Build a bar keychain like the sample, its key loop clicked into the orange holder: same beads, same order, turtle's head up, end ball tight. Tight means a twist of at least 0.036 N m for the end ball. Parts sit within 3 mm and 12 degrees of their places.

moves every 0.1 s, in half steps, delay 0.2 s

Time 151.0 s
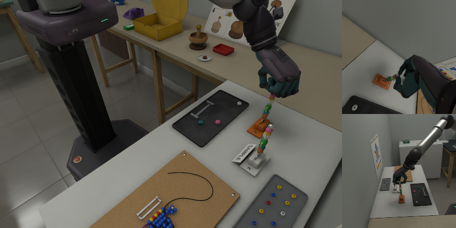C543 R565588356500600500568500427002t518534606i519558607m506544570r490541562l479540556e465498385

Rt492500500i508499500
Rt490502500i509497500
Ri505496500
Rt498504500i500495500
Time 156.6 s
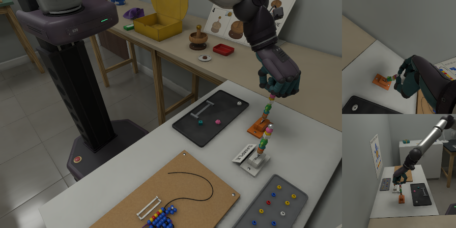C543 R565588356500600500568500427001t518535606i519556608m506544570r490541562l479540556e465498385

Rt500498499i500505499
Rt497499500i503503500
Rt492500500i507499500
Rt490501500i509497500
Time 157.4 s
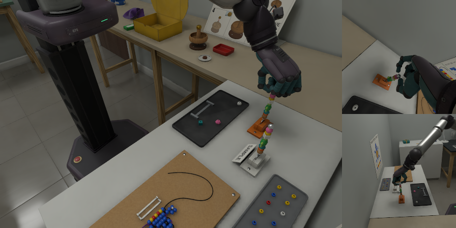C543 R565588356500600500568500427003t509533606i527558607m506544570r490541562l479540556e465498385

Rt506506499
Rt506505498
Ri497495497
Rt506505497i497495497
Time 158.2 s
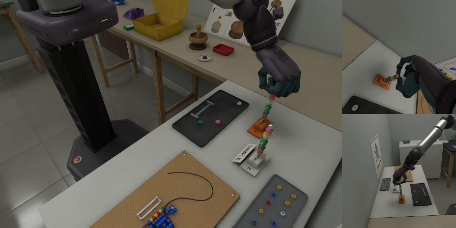C543 R565588356500600500568500427000t513536607i523555608m506544570r490541562l479540556e465498385

hold
Rt502499500i499501500
Ri499504499
Rt501498499i499505499
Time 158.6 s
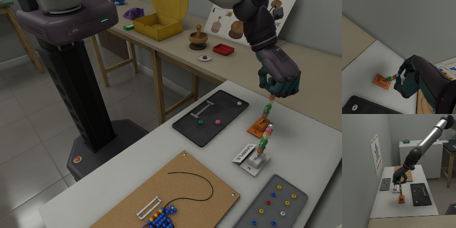C543 R565588355500600500568500427001t518534606i519556608m506544570r490541562l479540556e465498385

Rt499498499i502503499
Rt495499500i506501500
Rt491501500i509498500
Rt490502501i507497501
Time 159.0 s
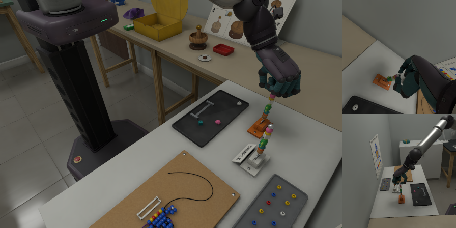C543 R565588356500600500568500427005t518532605i518561607m506544570r490541562l479540556e465498385

Rt494503500i503496500
Rt501505499i499494499
Rt505508498i496492497
Rt506508498i496492497
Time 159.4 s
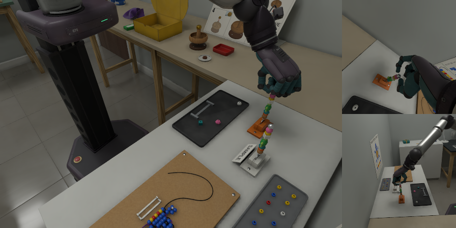C543 R565588356500600500568500427002t508534606i527558608m506544570r490541562l479540556e465498385

Rt506505499
hold
Rt506505497i496495497
Rt506505497i495496497
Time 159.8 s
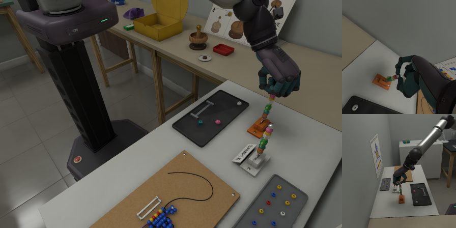C543 R565588356500600500568500427000t511537607i526553607m506544570r490541562l479540556e465498385

Rt507505496
Ri496495496
Rt506506496
Ri498494496
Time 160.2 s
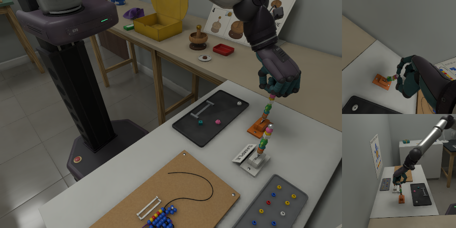C543 R565588356500600500568500427000t514535607i523555608m506544570r490541562l479540556e465498385

Rt505507497
Rt503499499i499502499
Rt502498499i499505499
Rt500498500i500505500
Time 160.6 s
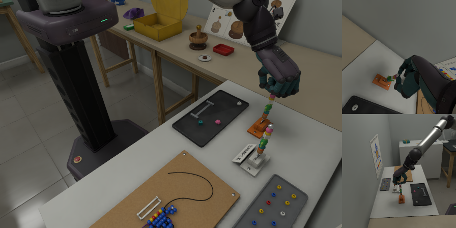C543 R565588356500600500568500427001t517535606i519556608m506544570r490541562l479540556e465498385

R498500500t496499500i504503500
Rt492500500i508499500
Rt490502500i509496500
Ri505496500
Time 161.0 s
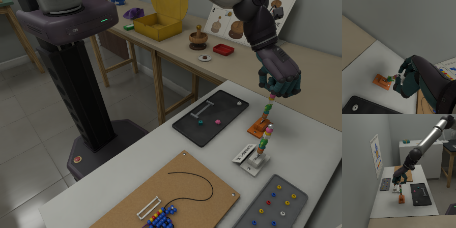C543 R565588356500600500568500427005t518532606i519561608m506544570r490541562l479540556e465498385

Rt498504500i500495499
Rt504507499i497493498
Rt506508498i496492497
Rt506505498
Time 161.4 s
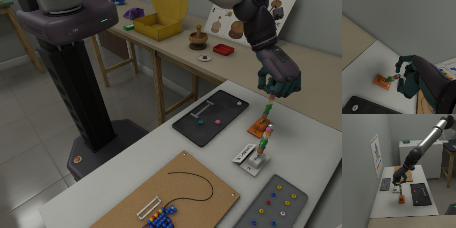C543 R565589356500600500568500427001t508535606i527557607m506544570r490541562l479540556e465498385

Ri496495498
Rt506505497
Ri496496497
Rt506505497i496496496
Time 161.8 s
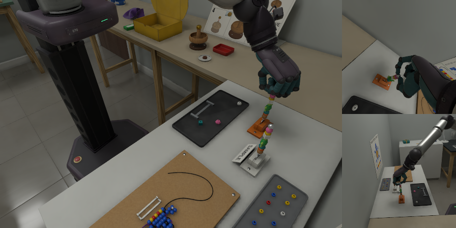C543 R565589356500600500568500427000t511537606i526554607m506544570r490541562l479540556e465498385

Rt507506497
Rt507506497i497495497
hold
Rt505507497
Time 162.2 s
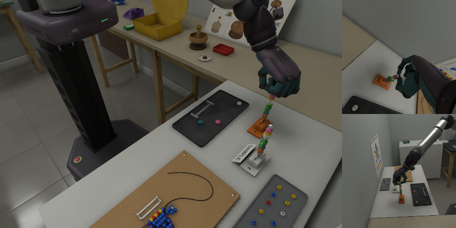C543 R565589356500600500568500427000t514535606i521556608m506544570r490541562l479540556e465498385

Rt503505497i500495497
Rt503502498i500500498
Rt502498499i499504499
Rt502497500i500505500
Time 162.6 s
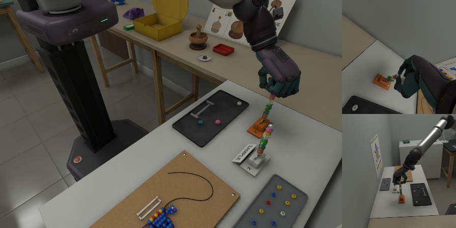C543 R565589356500600500568500427001t517534606i519556608m506544570r490541562l479540556e465498385

hold
Rt500499500
Rt499500500
Rt499500500
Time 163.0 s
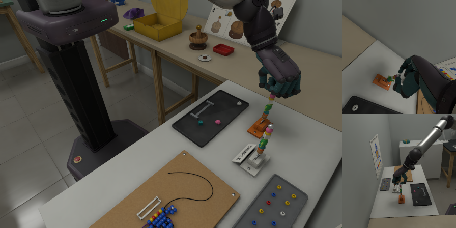C543 R565589356500600500568500427006t519532606i518561608m506544570r490541562l479540556e465498385

Ri500501500m500500501
Rt499499501i499502500m500499504r500499503l500499502
Rm500499504l500498503
R496494499500498500500r500500502l500499503
R496484499500496500500r500500501
R496474501498490500500r500500501
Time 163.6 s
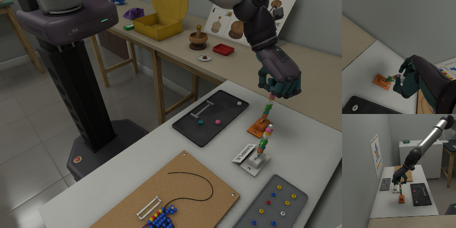C543 R565589356500600500568500427007t517531607i518563608m506543573r490540565l479539559e465498385

R498472502498478500500
R498476502500466500500
R496482499500458500500
R498486502502454500500
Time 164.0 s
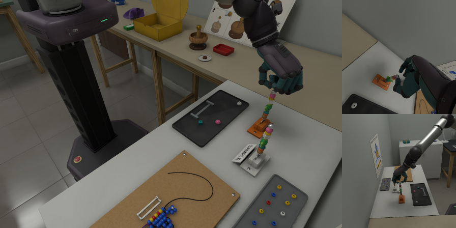C543 R565585356500600499575500433008t517531607i518563608m506543574r490540566l479539560e462496384

R496486501500454498500
R498486502500454498500
R498486502500454498500
R498488502500452500500
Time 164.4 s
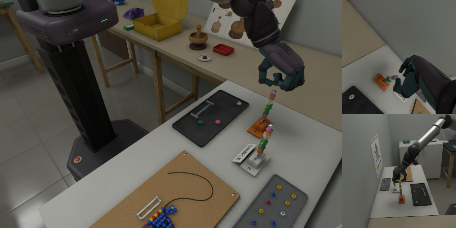C543 R565583356500600500587500451008t517531607i518564608m506543574r490540566l479539560e458498379

R496488499500452500500e474554458
R496488499500452498500
R496488501502452498500
R496488501500454498500
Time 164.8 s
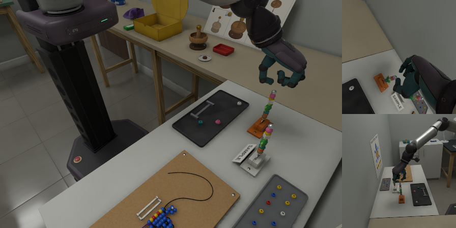C543 R565582356500600500598500478008t517531607i518564608m506543574r490540566l479539560e453505371

R498490502500460498500
R498492502500468500500
R498494500500480500500
hold
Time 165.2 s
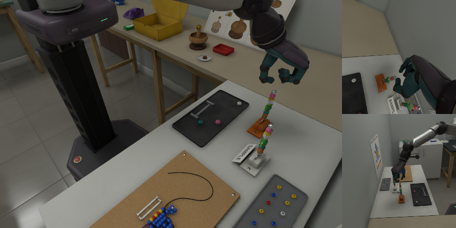C543 R565580357500600500600500498008t517531607i518564608m506543574r490540566l479539560e451511369

hold
hold
hold
hold
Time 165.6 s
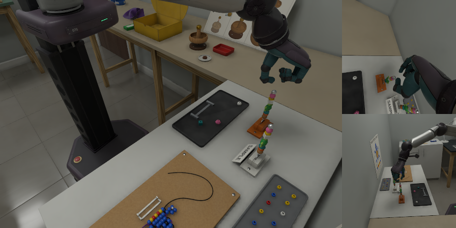C543 R565580356500600500600500505008t517531607i518564608m506543574r490540566l479539560e451513368

hold
R498498502
hold
R497498504
hold
R498498502
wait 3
Rt501497504i499505507m500500505
Rt501485514i500518516m499503522
Rt501470517i502531516m497531545
Rt499465511i506531508m499554543
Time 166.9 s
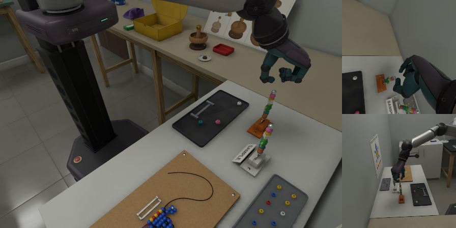C543 R565580357500600500600500505009t517530608i517565610m506543575r490540566l479539560e451513368

Rt499473503i505522501m501551526
Rt498487499i504510499m502529506
Rt498495499i502504499m502515500
Rt498498499m501509499
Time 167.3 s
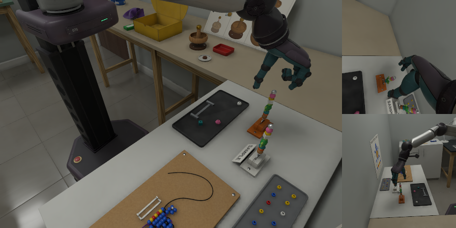C543 R565580357500600500600500505088t517493624i522601625m505591625r490540566l479539560e451513368

Ri501501500
Rm500502500
Rt500512501i500493500m500491500
R498500502t500517502i500487501m500488501
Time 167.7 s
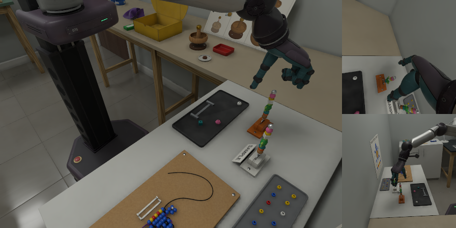C543 R565580357500600500600500505096t515488623i524604625m506606625r490540566l479539560e451513368

Rt500516501i500487500m500488500
R498502502t500512500i500489500m500488500
R498504500t500512500i500489500m500489500
R498506500t500514500i500488500m500488500
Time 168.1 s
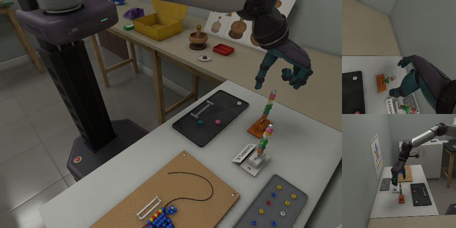C543 R565580357500600500600500505075t515503625i524592626m506595626r490540566l479539560e451513368

R498506500t500512500i500489500m500488500
R498506502t500510500i500488500m500488500
R498506502t500509500i500488500m500488500
R498506502t500509500i500488500m500487500
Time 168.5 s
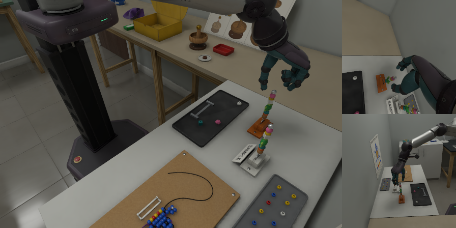C543 R565581357500600500600500505042t515520625i524576626m506578626r490540566l479539560e452514368

R498506500t500503500i500494500m500494500
R498506500t500504500i500496500m500494500
R496506499t500502499i500498499m500498499
Rt500501500i500499500
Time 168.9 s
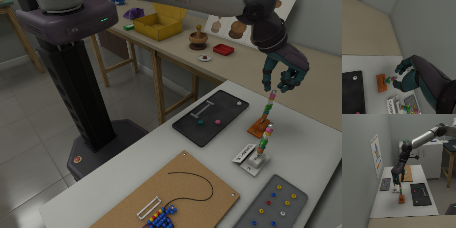C543 R565582357500600500600500505021t515528625i524564626m506565626r490540566l479539560e452514368

R496504501t500502499i500498499m500498499
R498504502t500506498i500497499m500496499r500500498l500500498
R498506502t500501500i500499500m500501500r499500500l501500500
R498506500t500503500i500499500m499500500r500500499l500500499
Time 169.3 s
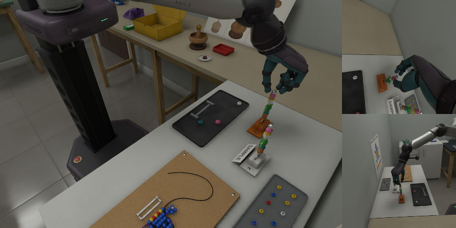C543 R565583357500600500600500505017t515530624i524562625m506563625r490540566l479539560e452515368

R498506500t501506499i499497500m500498500r500500497l500500498
Rt500499501i500502501m500500501r500500499l500500499
Ri500503501r500500502l500500501
Rt499495501r500500502
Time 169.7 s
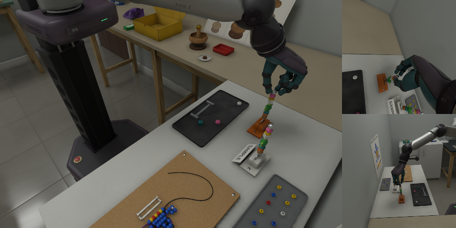C543 R565585357500600500600500505011t515535623i523560625m506561624r490540564l479539558e452516368

Rt500498500r500500502
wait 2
Rt500503500i500496500m500497500
Rt500505500i500494500m500495500
Ri500494500m500495500
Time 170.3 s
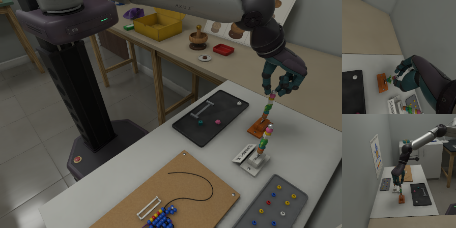C543 R565585357500600500600500505016t515531624i523562626m506562625r490540566l478539559e452516368

Rt500504500i500493500m500494500
Rt500499500i500493500m500497500
Rt500504499i500497499m500498499
Rt501512496i499496497m500495497r500500498l501500498
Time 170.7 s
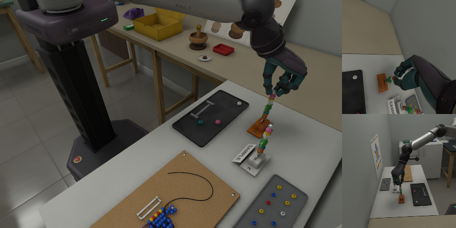C543 R565585357500600500600500505007t515535625i524556626m506557626r490540566l478539559e452516368

Rt502518494i498494496m500493496r500500497
Rt501514496i499496497m500494497r500500497l501501497
R498498502500506500500t501514496i498494498m499492497r500500497
R498498502500514500500r500500497l501500498
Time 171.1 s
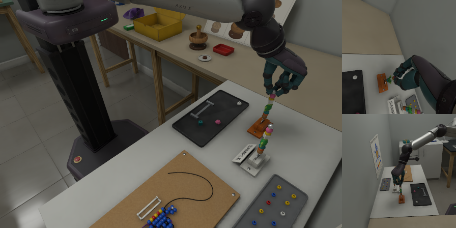C543 R565585357500600500600500505003t515536624i524554625m507556626r490540564l479539557e452516368

R498498502500526500500r500500497l500500498
R498498500500536500500m500492496r500500497l500500498e503466510
R498498500500544500500
R498498502500548500500r500501497l500501498
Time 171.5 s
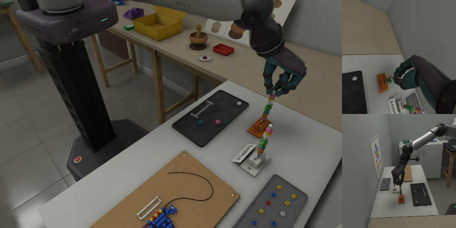C543 R565585357500600500600500499003t515537624i523553626m506556626r490540561l479540555e452514369

R498498502500550500500
R498498502500552500500
R498498502500552500500i499495498m499491496r500501499l500501499
R498498502500552500500
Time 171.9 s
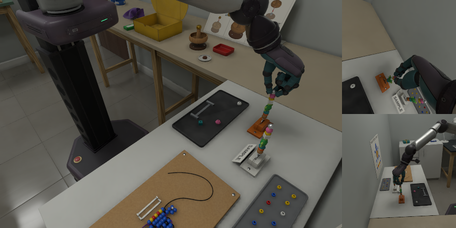C543 R565585357500600500597500474003t514536624i523553626m507557626r490541558l479541552e454506372

R498498500498552500500t504514495m499490495l500501499
R498498500498552500500r499501499
R498498500498552500500t504513496e534484545
R498496500500552498500r500501499
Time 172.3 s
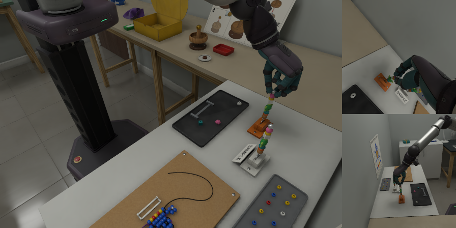C543 R565585357499600500586501449003t513537624i524553625m506557626r490541557l478542551e459498379

R498498500500552498500r500501499
R498498502500552500500m500491496
R498498502498550500500
R498498502498550500500
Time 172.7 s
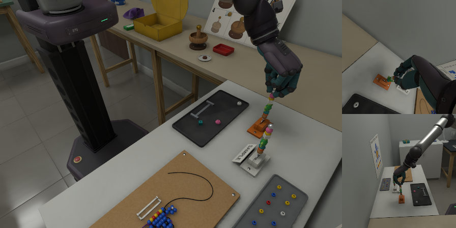C543 R565585357500600500568500427003t515537624i524553626m506557625r490542556l478542551e464495386

R498498502500550500500
R498498502500552500500
R498498502500546500500
R498498502500538500500t503514495i498494497m499490495
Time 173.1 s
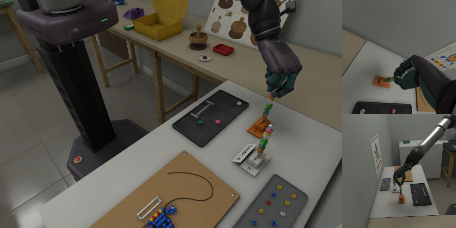C543 R565585357500600500546500411003t515537624i524553626m506557626r490543556l478542551e470496392

R498498502500526500500t504516494i498493497m499489495
Ri498492497
Rt503512496i499494498m500490496
Rm501491496
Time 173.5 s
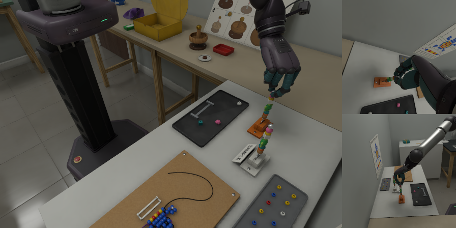C543 R566585357500600500524500403002t515538624i524554625m505557626r490543556l478542551e474500397

hold
Rt501512496i498493497
R498498502500500500500
Rt500506498i499497499m499496498
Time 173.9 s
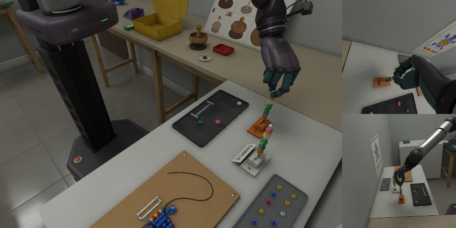C543 R565585357500600500522500403003t516537624i524554626m507557626r490543556l478542551e474500397

Rt500499500i500501500m500501500
Rt500497500i500503500m500502500
Rt500496500i500504500m500504500
Rt500493500i500509500m500506499r500499502l500499501
Rt500496500i499508500r500498506l501498505
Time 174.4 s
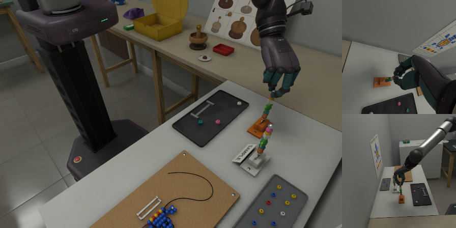C543 R565585357500600500522500403006t516536624i525556626m506559626r490543556l478542551e475500397

Rt499498500i499505500r500500505l500499503
Ri499501500m500500499r500499503l501498505
R496498497500496500500i500499500m500499500r500500502l500499504
R496498499500488500500r500500502
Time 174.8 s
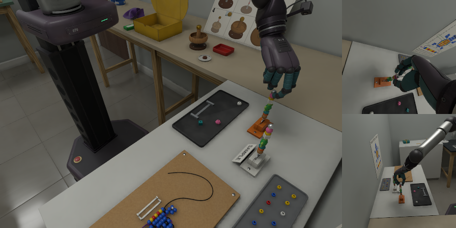C543 R566585358500600500523500403019t516531624i524564626m506565625r490541560l478540555e475500397

R496498499500476500500r500500502
R496498499500464500500r500500502l501500501e476484472
R496496497500456500500r500500502l501500501
R496498499500450500500r500500502
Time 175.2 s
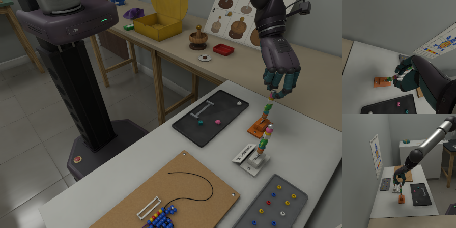C543 R566585357500600500530500405018t515531624i524563626m506564625r490541563l478539558e473498396

R496498499500448498500
R496498499500446498500r500499501
R496498499500446498500
R496498499500446498500
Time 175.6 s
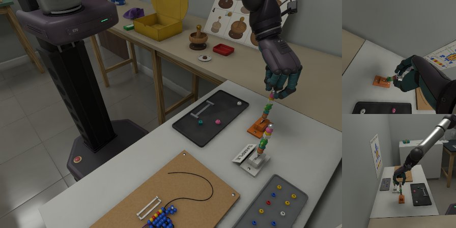C543 R565585357499600500551500414018t515531624i524563626m506564625r490541565l479539559e469496391

R496496499500446500500
R498496500500446500500
R498496500500446500500e461532444
R496498499500446498500
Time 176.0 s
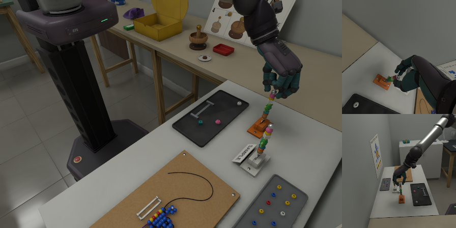C543 R565585357500600500574500432018t515531624i524563626m506564625r490540566l479539559e463495385

R496498497502446498500
R496496497502446498500
R496498497500446498500
R496498497500446498500
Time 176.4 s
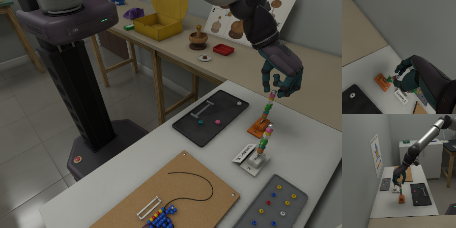C543 R565585357500600500590500456018t515531624i524563626m506564625r490540566l479539559e457500377

R496498499500448498500
R496498497500450498500
R498498500500458498500
R498498500500468500500
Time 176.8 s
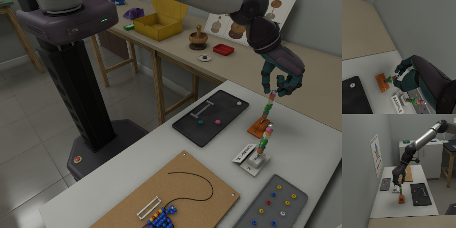C543 R565585357500600500599500487018t515531624i524563626m506564625r490540566l479539559e452511369

R498498502500480500500
hold
hold
hold
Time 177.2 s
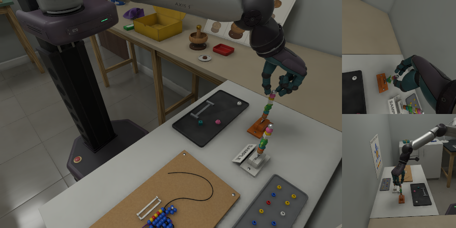C543 R565585357500600500600500503018t515531624i524563626m506564625r490540566l479539559e452515368

hold
Rt500502500i500497500m500498500
Rt500504500i500494500m500495500
Rt500504500i500494500m500495500
Rt500504500i500494500m500495500
